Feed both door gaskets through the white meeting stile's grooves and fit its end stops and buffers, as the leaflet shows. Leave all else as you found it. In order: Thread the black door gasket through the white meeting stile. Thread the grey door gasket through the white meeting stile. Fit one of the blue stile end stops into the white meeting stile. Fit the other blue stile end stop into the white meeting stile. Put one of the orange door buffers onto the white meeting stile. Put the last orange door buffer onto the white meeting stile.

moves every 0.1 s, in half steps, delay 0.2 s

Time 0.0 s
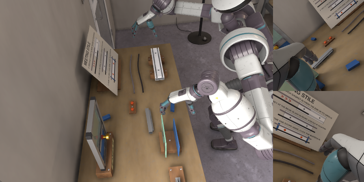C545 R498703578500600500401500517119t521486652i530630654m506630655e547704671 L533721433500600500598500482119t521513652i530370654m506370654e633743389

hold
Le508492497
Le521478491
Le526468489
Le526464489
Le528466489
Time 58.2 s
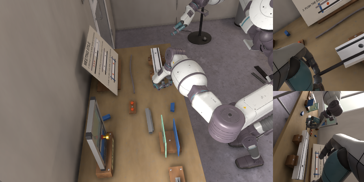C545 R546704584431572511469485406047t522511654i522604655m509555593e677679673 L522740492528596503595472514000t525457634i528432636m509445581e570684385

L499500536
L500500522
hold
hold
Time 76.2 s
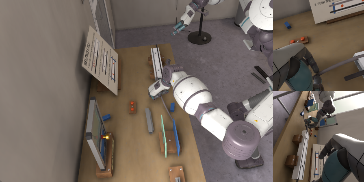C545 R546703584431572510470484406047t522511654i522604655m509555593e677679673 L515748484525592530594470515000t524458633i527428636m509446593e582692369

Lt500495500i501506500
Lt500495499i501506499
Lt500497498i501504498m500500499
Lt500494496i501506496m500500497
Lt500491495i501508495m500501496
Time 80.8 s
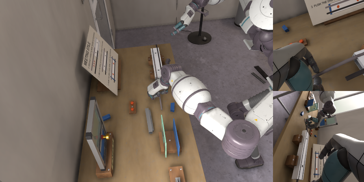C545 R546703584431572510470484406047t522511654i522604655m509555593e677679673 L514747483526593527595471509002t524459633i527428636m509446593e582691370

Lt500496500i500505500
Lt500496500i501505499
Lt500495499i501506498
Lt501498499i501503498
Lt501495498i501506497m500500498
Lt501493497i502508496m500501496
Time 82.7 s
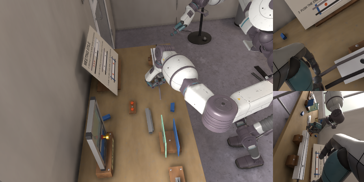C545 R546704584431572510470485406047t522511654i522604655m509555593e677680673 L513740497534594501593466515000t525456634i529434637m509445579e566680394

L498498521
hold
hold
hold
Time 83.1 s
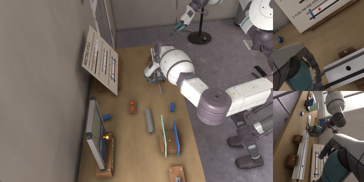C545 R546704584431572510470485406047t522511654i522604655m509555593e677679673 L513739505534594501593466515000t525456634i529434637m509444579e562679401

hold
Lt500493497i500507496
L501500498t500496498i500502497m500501503
L501500496t500503499i499493498m500502509
L500502494t500507499i498487498m500501508
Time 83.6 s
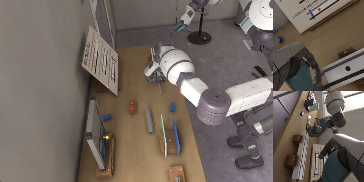C545 R546703584431572510470484406047t522511654i522604655m509555593e677679673 L513739505534594501593466515000t525456634i528434637m509444579e562679401

L501504481504500501500t500509500i498488499m500501510
L503506465510500502500t500506500m499500507
L503510443516500502500
L503518431520500503500e547530411
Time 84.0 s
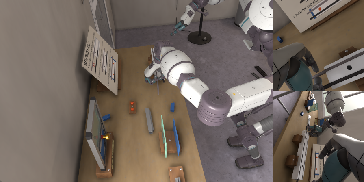C545 R546704584431572510470484406047t522511654i522604655m509555593e677679673 L513739503534594502593466514008t524462633i526422635m509446588e563680399

L504524429521498506500e556532406
L504526435522498509500e560536410
L502522449518498509500
L504516463513498505500
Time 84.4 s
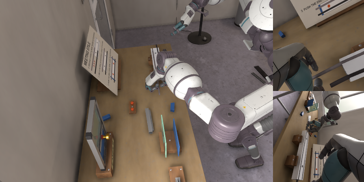C545 R546703584431572510470484406047t522511654i522604655m509555593e677679673 L513743491531594515594468510012t524464633i526419635m508446593e573686381

L503510482
L500504496502500501500
hold
L500500500
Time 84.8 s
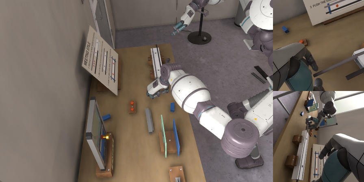C545 R546703584431572510470484406047t522511654i522604655m509555593e677679673 L514746483527593524595471508012t524464633i526419635m508446593e581691370

Lt500498500i500501500
Lt500495500i501504500
hold
Li501505500
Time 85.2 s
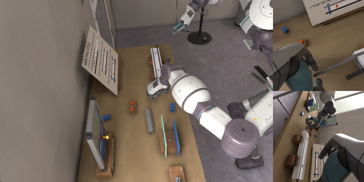C545 R546703584431572510470484406047t522511654i522604655m509555593e677679673 L514746483526593524595471508011t524464633i526419635m508446593e581691370

Li500504500
Lt500499500i500504500
Lt500498500i500504500
Lt499497500i500504500
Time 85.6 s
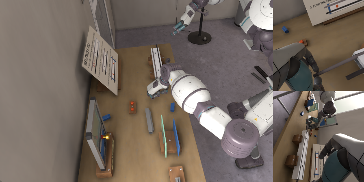C545 R546703584431572510470484406047t522511654i522604655m509555593e677679673 L514746483526593524595471508004t525460633i527425635m508446593e581691370

Lt499496500i500505500
Lt500496500i501505500
Lt500496500i501505500
Lt500499499i500502499
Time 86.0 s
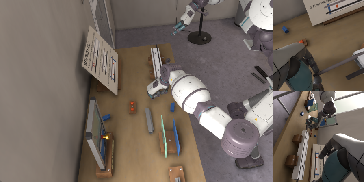C545 R546703584431572510470484406047t522511654i522604655m509555593e677679673 L514746483526593524595471508000t524457634i527429636m508446593e581691370

Lt500496498i500504498m500500499
Lt501493496i501507496m501501496
L499498502t501492497
L499494508494500498500m500500496
L499488515487500495500m500500496
L497482525479500494500m500500496
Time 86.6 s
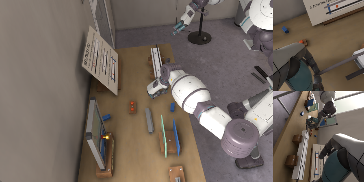C545 R546703584431572510470485406047t522511654i522604655m509555593e677679673 L514746483526594524595471508000t524456634i527430636m509447589e581691370

L497478531473502492500m500500496
L498478540473502492500m500500496
L499480547477502493500m500500496e457458573
L498486555m500500496
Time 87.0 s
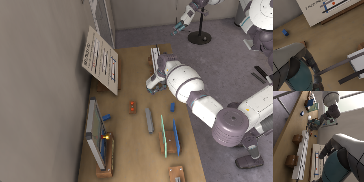C545 R546703584431572511470485406047t522511654i522604655m509555593e677679673 L513742488531594509594468512000t524456634i527430636m509446584e574686380

L499490559494500498500m500499497
L499496553
L499498542m500498499
L498500523
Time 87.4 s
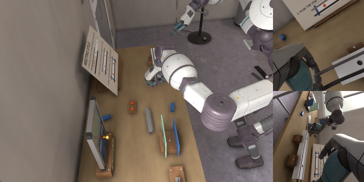C545 R546703584431572511470485406047t522511654i522604655m509555593e677679673 L513739499534594501593466515000t524456634i527430636m509446579e565680394

hold
hold
hold
L500500494
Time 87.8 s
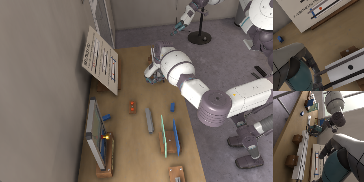C545 R546703584431572510470484406047t522511654i522604655m509555593e677679673 L513739503534594501593466515000t524456634i527430636m509444579e563680399

L501500487
hold
L500500494
hold
